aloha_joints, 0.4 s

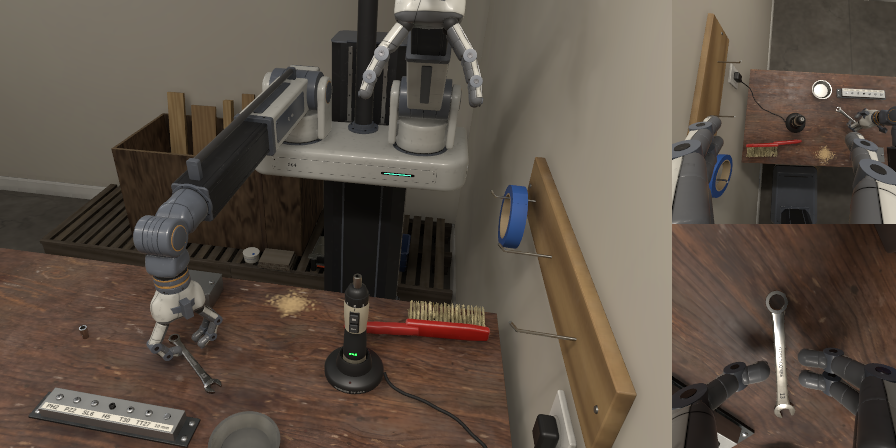R joints 4 86 262 4 -85 -147, 738 -206 922, 3 6 -100, -79 61 1, 26, tips 0 -22 129, 12 21 131, -12 21 131. L joints 0 130 233 0 -104 90, 659 169 1408, 44 0 -90, 0 -100 0, 126, tips 0 75 145, 12 -74 147, -12 -74 147. Torso joints 700. Camera 1347 184 1613, -84 -16 -53, -19 98 1
[-0.001, 2.267, 0.233, -0.002, -1.815, 1.571, 1.00, 0.000, 0.075, 0.145, 0.012, -0.074, 0.147, -0.012, -0.074, 0.147, 0.074, 1.507, 0.262, 0.062, -1.478, -2.561, 0.20, 0.000, -0.022, 0.129, 0.012, 0.021, 0.131, -0.012, 0.021, 0.131, 0.700]

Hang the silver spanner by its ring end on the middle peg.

[-0.001, 2.267, 0.233, -0.002, -1.815, 1.571, 1.00, 0.000, 0.075, 0.145, 0.012, -0.074, 0.147, -0.012, -0.074, 0.147, 0.076, 1.492, 0.265, 0.065, -1.455, -2.556, 0.21, 0.000, -0.022, 0.129, 0.012, 0.021, 0.130, -0.012, 0.021, 0.130, 0.700]
